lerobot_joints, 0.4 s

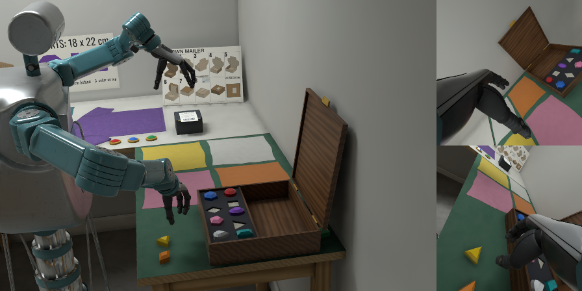R joints 97 64 -123 124 60 -29 21, 391 -198 99, -1 0 -100, 61 79 0, 45, tips 15 17 125, 21 77 126, 4 77 125. L joints 99 37 -62 115 73 -98 58, 460 119 396, 0 0 -100, -97 24 0, 96, tips 15 12 123, 21 -106 124, 4 -106 125. Torso joints 370. Base. Camera 233 -1500 899, 20 89 -41, 97 -24 -5
{"right_j1.pos": 97.3, "right_j2.pos": 63.5, "right_j3.pos": -122.6, "right_j4.pos": 123.8, "right_j5.pos": 59.6, "right_j6.pos": -29.0, "right_j7.pos": 21.2, "right_grip.pos": 47, "right_thumb_x.pos": 15.4, "right_thumb_y.pos": 17.1, "right_thumb_z.pos": 124.7, "right_index_x.pos": 21.2, "right_index_y.pos": 76.5, "right_index_z.pos": 125.6, "right_middle_x.pos": 4.2, "right_middle_y.pos": 77.0, "right_middle_z.pos": 125.2, "left_j1.pos": 99.0, "left_j2.pos": 37.1, "left_j3.pos": -62.3, "left_j4.pos": 115.1, "left_j5.pos": 72.7, "left_j6.pos": -98.3, "left_j7.pos": 58.2, "left_grip.pos": 100, "left_thumb_x.pos": 15.2, "left_thumb_y.pos": 12.0, "left_thumb_z.pos": 123.1, "left_index_x.pos": 21.2, "left_index_y.pos": -105.7, "left_index_z.pos": 124.2, "left_middle_x.pos": 4.1, "left_middle_y.pos": -106.2, "left_middle_z.pos": 125.3, "t1.pos": 370.1, "forward.pos": 0.0, "left.pos": 0.0, "turn_left.pos": 0.0}

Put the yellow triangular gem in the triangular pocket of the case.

{"right_j1.pos": 84.7, "right_j2.pos": 66.4, "right_j3.pos": -116.9, "right_j4.pos": 130.9, "right_j5.pos": 35.1, "right_j6.pos": -35.0, "right_j7.pos": 42.6, "right_grip.pos": 47, "right_thumb_x.pos": 15.5, "right_thumb_y.pos": 16.8, "right_thumb_z.pos": 124.7, "right_index_x.pos": 21.2, "right_index_y.pos": 76.6, "right_index_z.pos": 125.6, "right_middle_x.pos": 4.3, "right_middle_y.pos": 77.1, "right_middle_z.pos": 125.2, "left_j1.pos": 99.0, "left_j2.pos": 37.1, "left_j3.pos": -62.3, "left_j4.pos": 115.1, "left_j5.pos": 72.6, "left_j6.pos": -98.3, "left_j7.pos": 58.3, "left_grip.pos": 100, "left_thumb_x.pos": 15.2, "left_thumb_y.pos": 12.0, "left_thumb_z.pos": 123.1, "left_index_x.pos": 21.2, "left_index_y.pos": -105.7, "left_index_z.pos": 124.2, "left_middle_x.pos": 4.1, "left_middle_y.pos": -106.2, "left_middle_z.pos": 125.3, "t1.pos": 370.1, "forward.pos": -0.1, "left.pos": 0.0, "turn_left.pos": 0.0}
